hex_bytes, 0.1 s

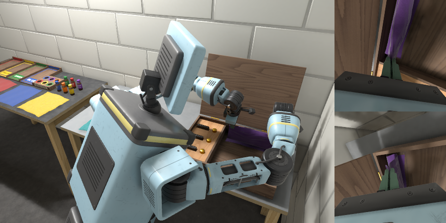R 500 777 905, 16 93 32, -44 36 -83, 2. L 317 777 997, 16 94 31, -43 35 -83, 2. Base. Camera 891, -2 56 83, 100 3 0

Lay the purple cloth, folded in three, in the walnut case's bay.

80185E81E800800800FFF7FD85D81F800800800FFF800800800
